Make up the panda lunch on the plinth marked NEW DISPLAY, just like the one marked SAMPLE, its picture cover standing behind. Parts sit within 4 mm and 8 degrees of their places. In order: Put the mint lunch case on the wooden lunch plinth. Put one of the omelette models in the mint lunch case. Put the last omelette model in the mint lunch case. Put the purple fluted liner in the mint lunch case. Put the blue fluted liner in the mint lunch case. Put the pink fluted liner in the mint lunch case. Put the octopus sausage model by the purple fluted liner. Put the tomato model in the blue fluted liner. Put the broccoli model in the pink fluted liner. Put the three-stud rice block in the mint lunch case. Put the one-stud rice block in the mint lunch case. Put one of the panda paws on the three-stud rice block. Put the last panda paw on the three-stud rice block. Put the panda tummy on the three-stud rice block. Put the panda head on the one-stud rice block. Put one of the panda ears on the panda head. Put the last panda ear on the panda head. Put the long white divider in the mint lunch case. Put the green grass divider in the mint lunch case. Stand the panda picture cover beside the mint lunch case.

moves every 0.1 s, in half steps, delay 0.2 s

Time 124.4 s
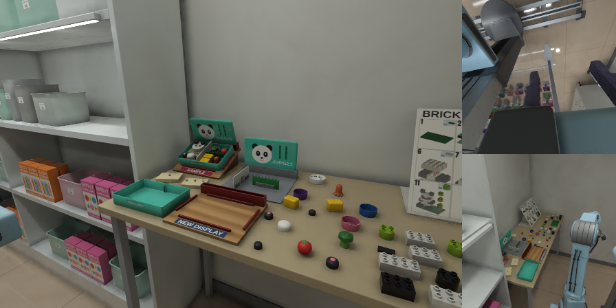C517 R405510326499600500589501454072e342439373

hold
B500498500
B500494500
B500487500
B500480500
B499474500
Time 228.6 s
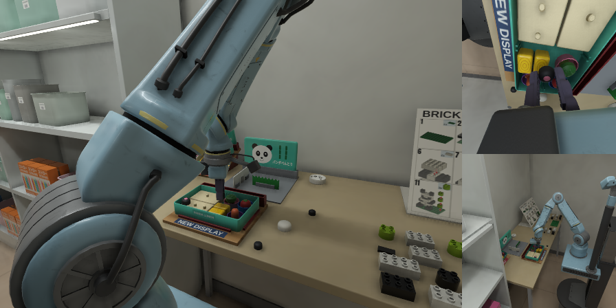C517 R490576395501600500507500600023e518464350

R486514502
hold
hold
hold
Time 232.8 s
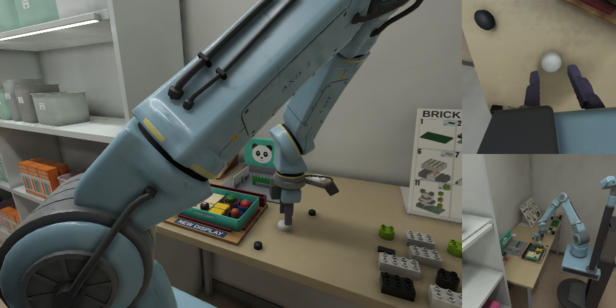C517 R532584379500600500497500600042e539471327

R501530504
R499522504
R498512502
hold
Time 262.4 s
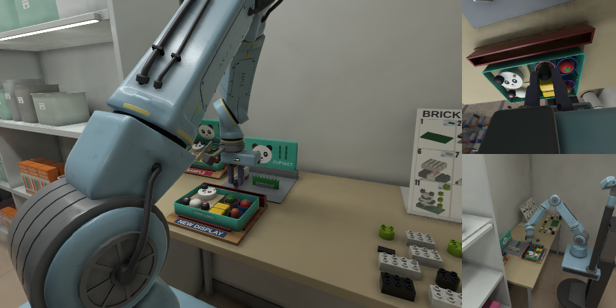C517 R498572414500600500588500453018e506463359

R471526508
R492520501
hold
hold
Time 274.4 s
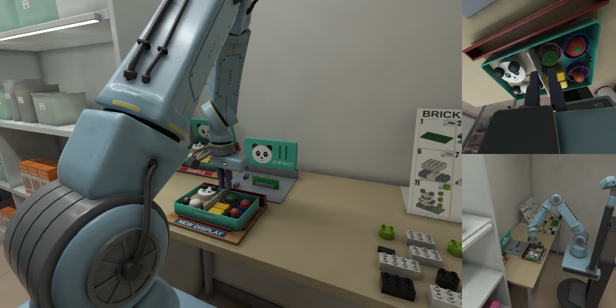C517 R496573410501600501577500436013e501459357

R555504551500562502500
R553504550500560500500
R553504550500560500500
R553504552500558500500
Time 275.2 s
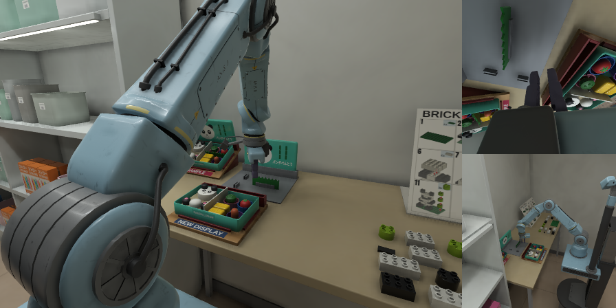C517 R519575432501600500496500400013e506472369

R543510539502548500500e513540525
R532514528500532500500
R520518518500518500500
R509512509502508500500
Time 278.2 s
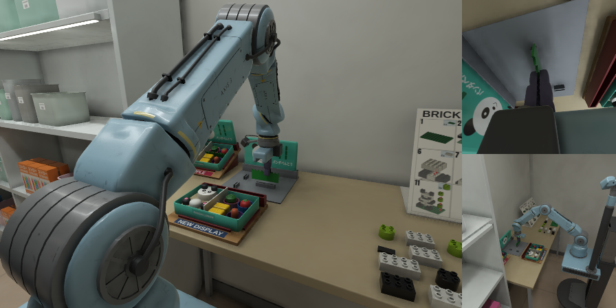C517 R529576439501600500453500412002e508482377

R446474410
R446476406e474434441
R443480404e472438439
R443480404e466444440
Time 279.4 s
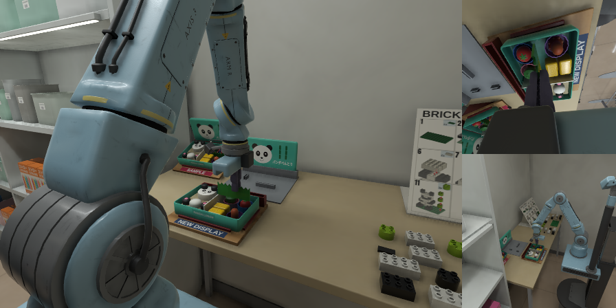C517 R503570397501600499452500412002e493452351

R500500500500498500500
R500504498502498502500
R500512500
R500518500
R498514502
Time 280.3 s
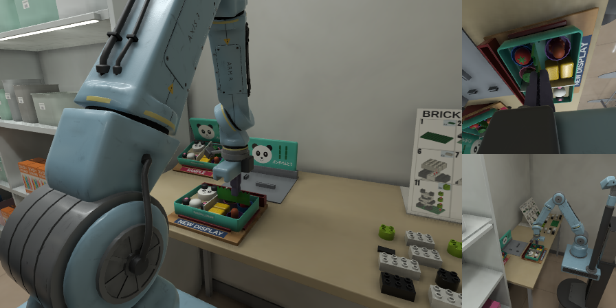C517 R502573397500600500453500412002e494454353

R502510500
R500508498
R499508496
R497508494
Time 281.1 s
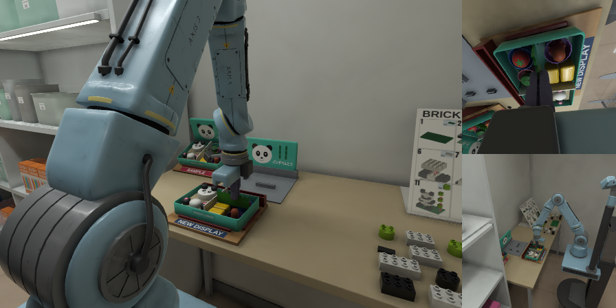C517 R502576396500600501453501412002e494455355

R504508501500510502500
R504510501500506502500
R502512498500498502500
R502510498500496500500
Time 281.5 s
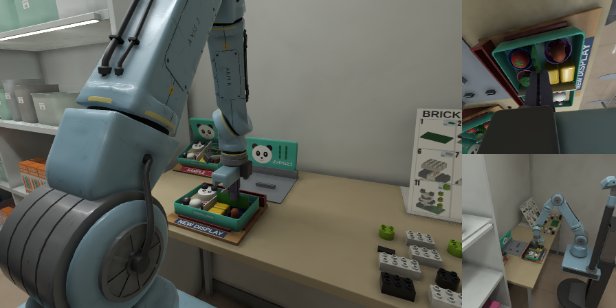C517 R502576396501600500452500412002e493455356

R502508498
hold
hold
R502504500503500510500
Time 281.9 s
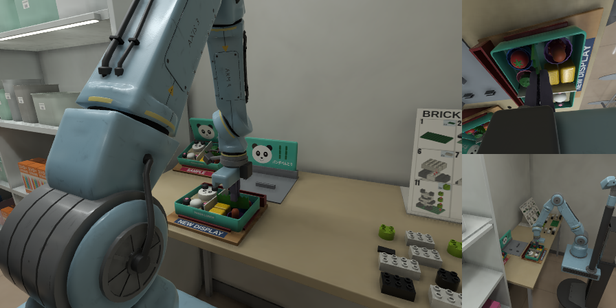C517 R502577396501600500453500412002e493455357

R504502499508502515500
R504502498505504511500
R501504496502504504500
R500506498500500500500
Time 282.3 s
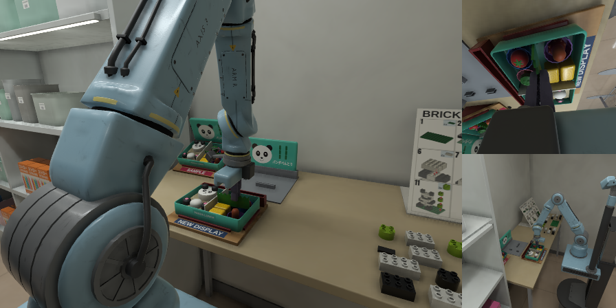C517 R502576396495600503452500412002e497455354

R500506500500496500500
R502506502500492502500
R502506504500490502500
R502506502500496502500
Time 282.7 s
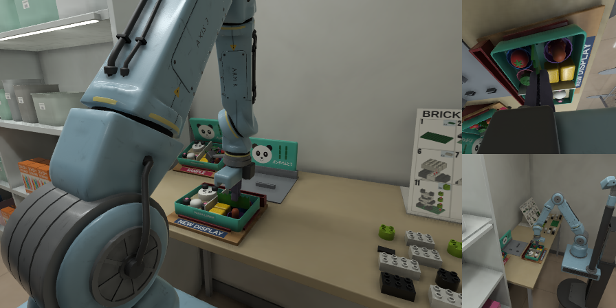C517 R502576396495600503453501412002e498455354

R502508500500504500500
hold
R500510500
hold
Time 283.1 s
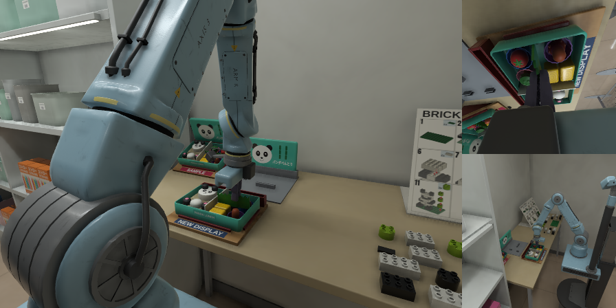C517 R502577396495600503454500411002e498456354

hold
hold
R502504498
R503502496
R501502496
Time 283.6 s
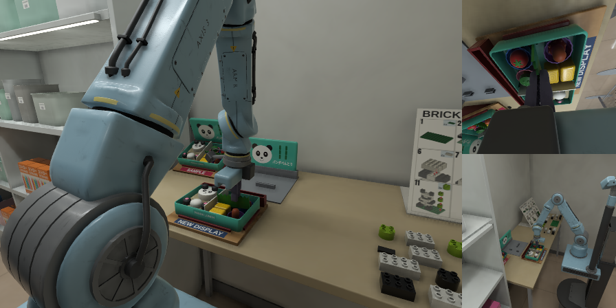C517 R502577397495600503454500411002e498456354

R501502494
R501502496
R504502499
R506504503
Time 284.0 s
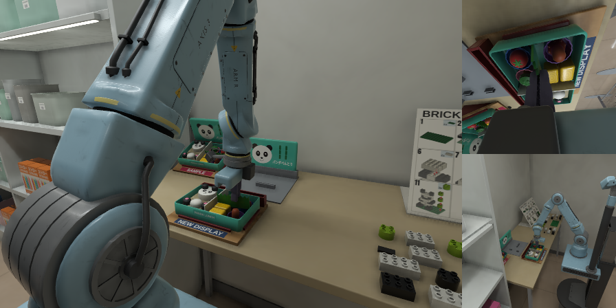C517 R502577396494600504454501411002e498456354

R507504505
R506504501
R504504498502500500500
R504506498
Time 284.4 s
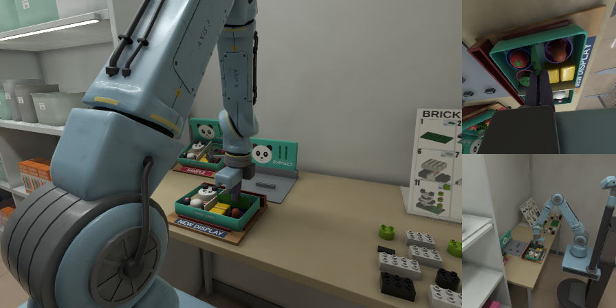C517 R502577397494600503454500411002e499456354

R504508498
hold
hold
R504504498
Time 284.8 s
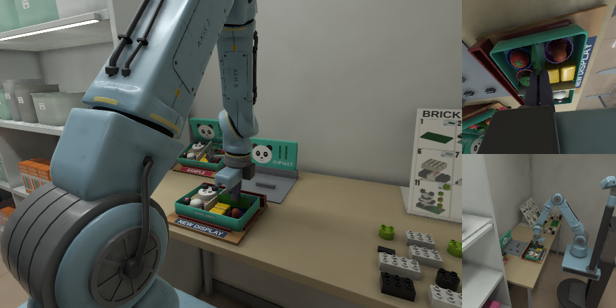C517 R502577397495600503454500411002e498456354

R504502498500504502500
R501502496500506500500
R501502494500506500500
R503502496498502500500
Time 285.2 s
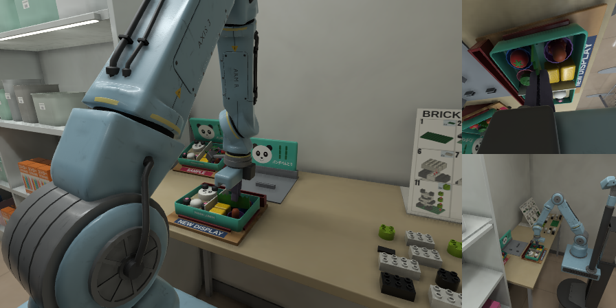C517 R502577397494600504452500412002e499456354

R504502501498494500500
R506502503500488498500
R506502503500488498500
R506502503500496500500
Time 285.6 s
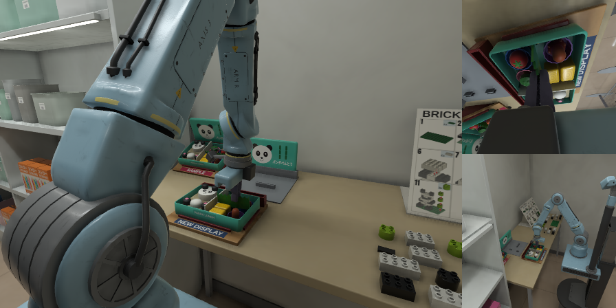C517 R502577396494600503454500411002e499456354

R504502501502504500500
R504504499502504498500
R504504499502502498500
hold
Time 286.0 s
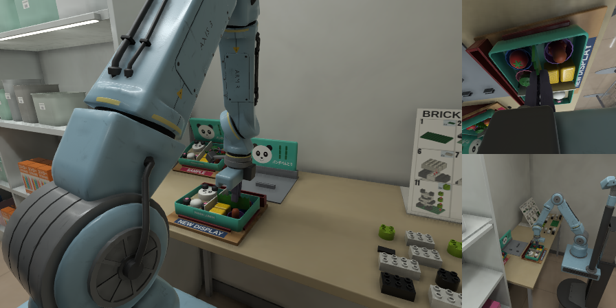C517 R502577396493600503454500411002e500456354

hold
R502508498505500509500
R499516496509502519500
R499518496508502515500
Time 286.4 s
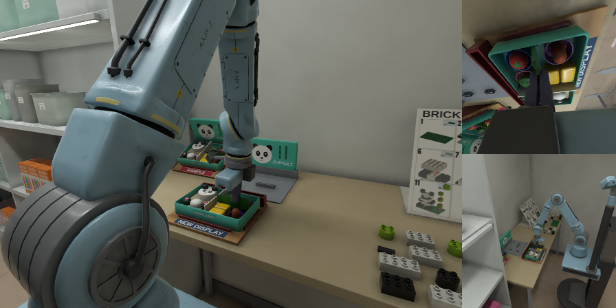C517 R502578396493600504454500411002e499456354

R498518498
R498514500
R500510500
hold
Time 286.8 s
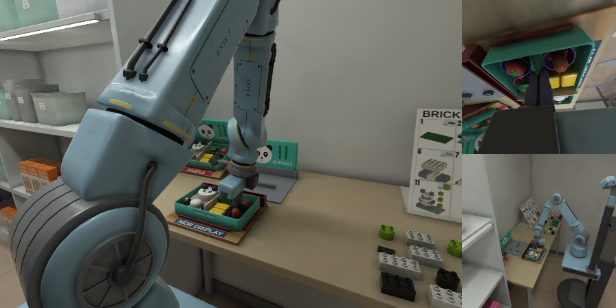C517 R502582396485598509453500412002e508459353

hold
hold
R500500500500500500510
R500500500500500500507
hold
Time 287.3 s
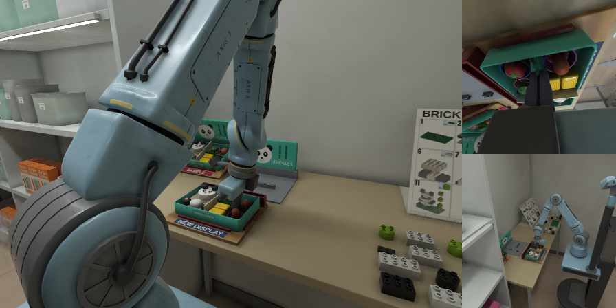C517 R502582396485598508453500412002e508460354

hold
hold
R502498502
R502494502
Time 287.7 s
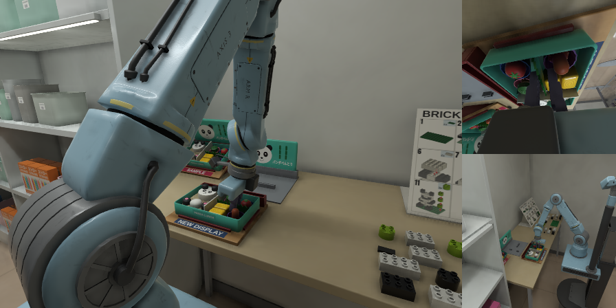C517 R502582396485598508453500412013e508460354

R500478502
R501464506500496500500e499484474
R509460519504480499500e507488475
R516464534506464497500e512498484
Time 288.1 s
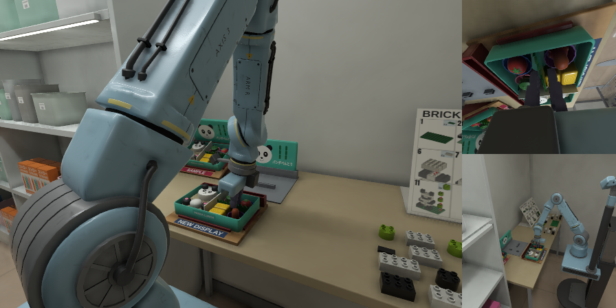C517 R502579396485598508453500412013e508459352

R518474542508452497500
R518480546510444497512
R520482546511442495500
R518484548511440495500
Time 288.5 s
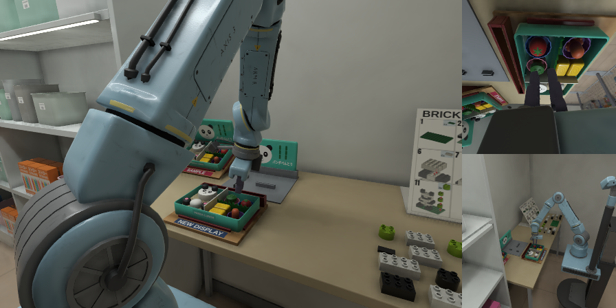C517 R506572404484598508481505402013e510458349

R519484550511440495500
R521484550511442495500
R520484548511442495500
R520486546511442495500
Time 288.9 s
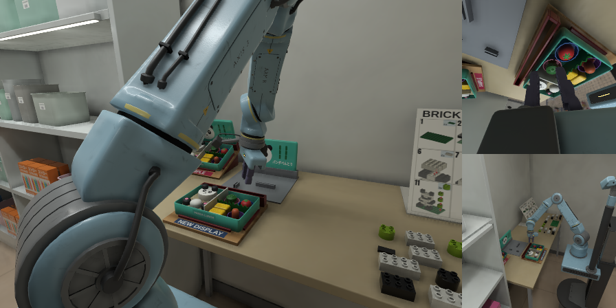C517 R510568414484598509526513404025e516462350

R520484548511440493500
R520484548511440493500e528532513
R520486548511442495500
R522486548511442495500
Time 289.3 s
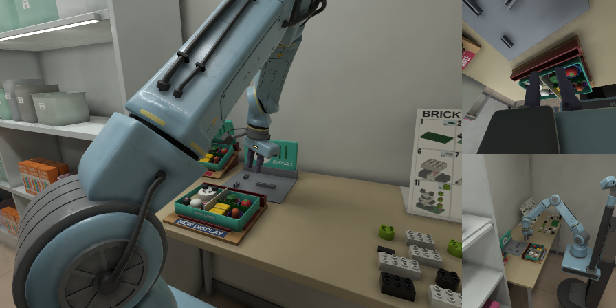C517 R514565425484598510565518426025e521468352

R518484548511440495500
R519484550511440495500
R521486550513440492500
R520486548513442492500
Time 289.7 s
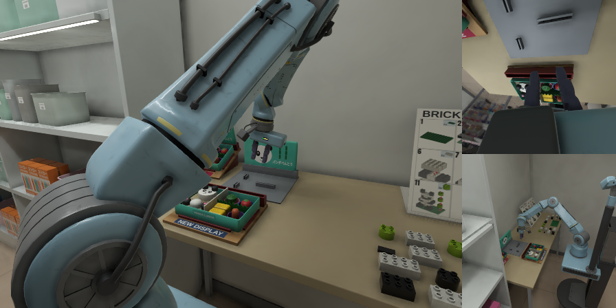C517 R519561435483598511591520464025e527475356

R520484548511442493500
R521484550511442493500
R518484548511442495500
R520484548513440494500
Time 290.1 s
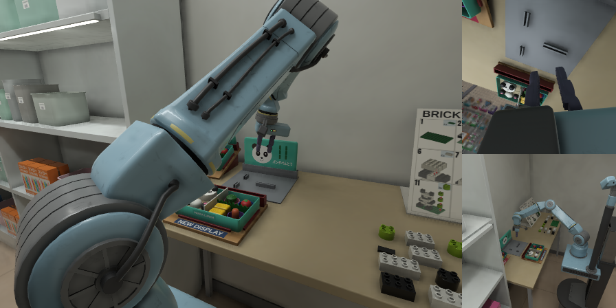C517 R524558446483598511598516508025e528483362

R522486548513440492500
R520486548513442492500
R521486550513440492500
R521488550511442493500
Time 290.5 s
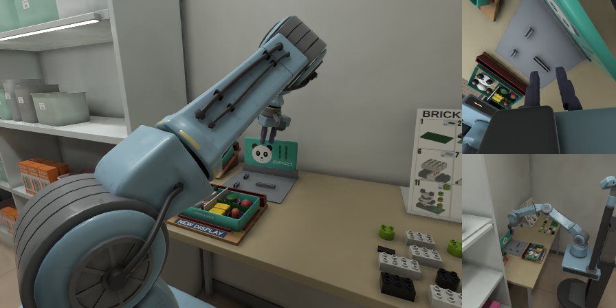C517 R528555456483598512586509551025e527491369

R520490548511446493500
R518494542511452493500
R514500530507466495500
R509508521504480498500
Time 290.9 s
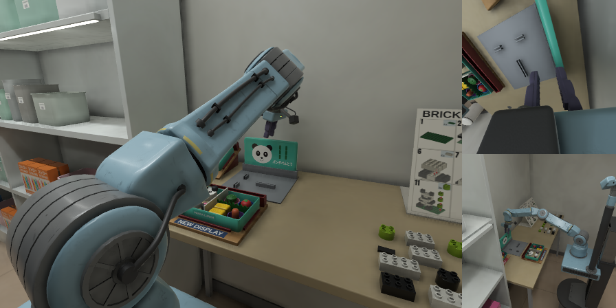C517 R532552467482598513558500581025e521502380

R503508510502492498500
R502502504
hold
hold
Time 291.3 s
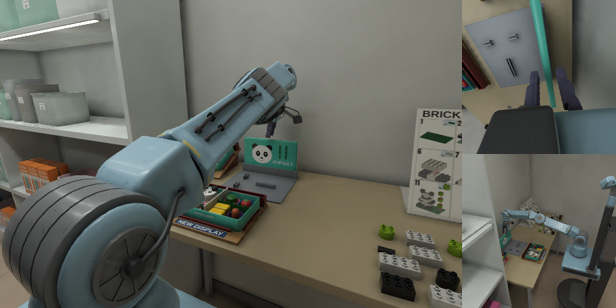C517 R534553471482598513547497588025e515511388

R500514500
R500528500
R500538500
R500538502
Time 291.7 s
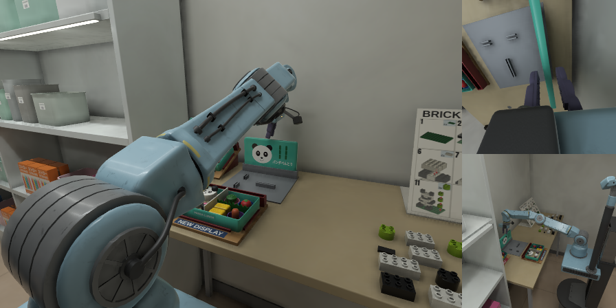C517 R534555471483598513547496588025e515511388

R502530504
R502520504
R500508502
hold
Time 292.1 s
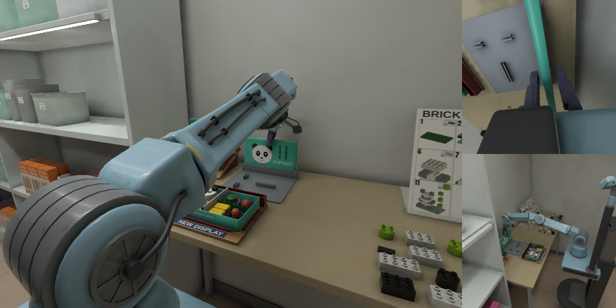C517 R534562471482598513547496588025e517513387

hold
R500500500500500500482
hold
R500502500
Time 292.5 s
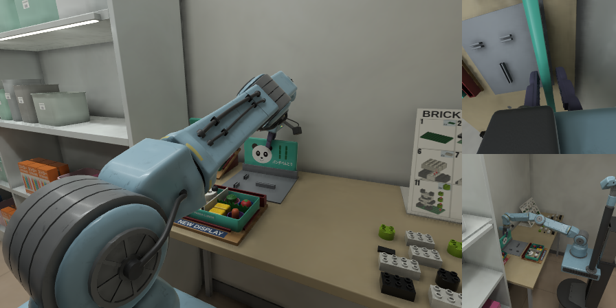C517 R534563471483598513547496588025e517514387

hold
hold
hold
R500502500500500502495
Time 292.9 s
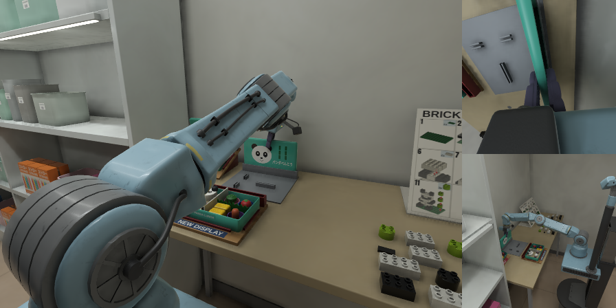C517 R534563471483598513547496588011e517514387

hold
hold
R500502502500500500500
hold
hold
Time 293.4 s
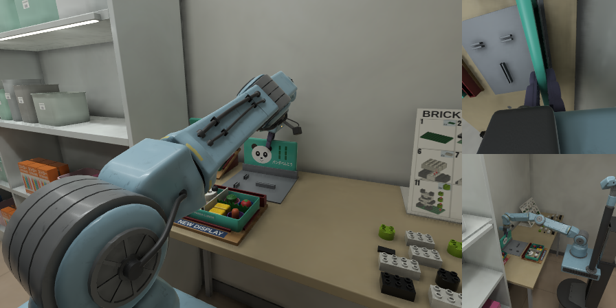C517 R534563471482597513547497588011e517514387

hold
R500484500
R500464500
R498446498
R495444495
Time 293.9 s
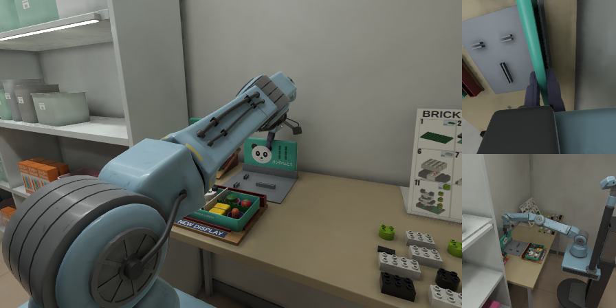C517 R534562471482598513547497588011e517514388

R488458481498500502500
R480470466497500504500e541442454
R477478461497500504500
R468484454495498507500
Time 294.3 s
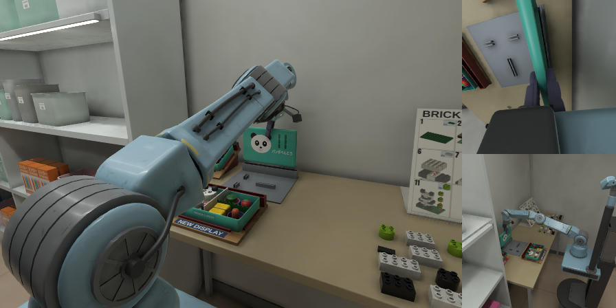C517 R533551470482597513547497588011e516508386

R458492439491498509500
R452496427491500509500
R447496418489500511500
R440498411489500511500
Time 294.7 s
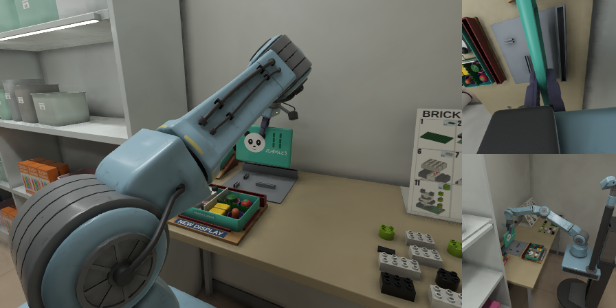C517 R526548459477597508546503589011e525496374

R440500411489500511500e528458436
R442500413487498512500
R447502420487498512500
R453506431491500511500
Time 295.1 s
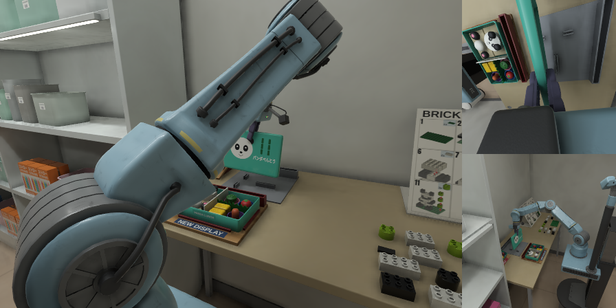C517 R513548441470595502546513588011e531484360

R470512455495500507500
R485514476497500504500
R493510491
hold
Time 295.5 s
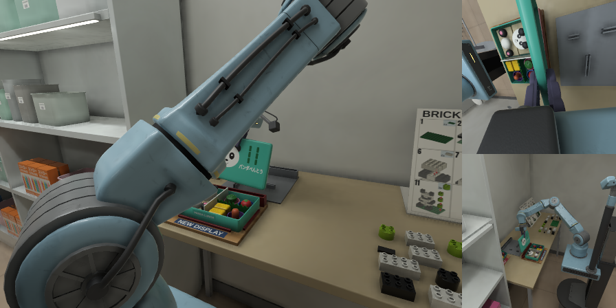C517 R504550426463593495544522587011e534479351

R500500500
hold
hold
hold
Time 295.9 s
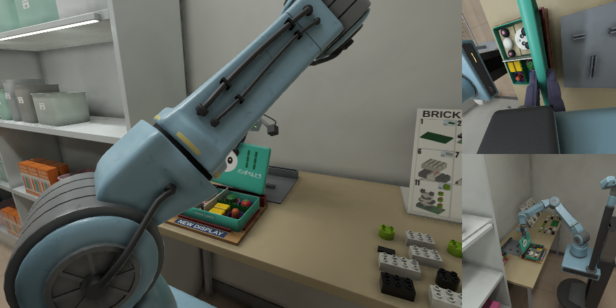C517 R503551425463593495544523587011e534479351

R500494502
R500490502502500502500
R500498502
R500510500
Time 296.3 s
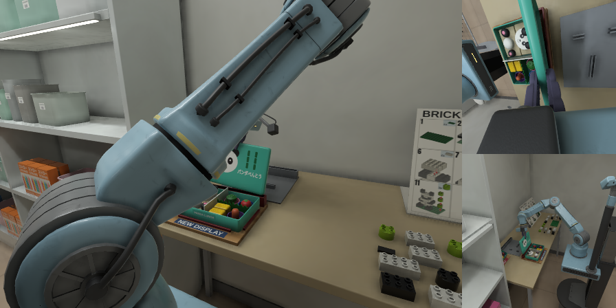C517 R503550425462593495544523587011e534479351

R500512502
R502506502
R506502499504502499500
R505502495510500497500
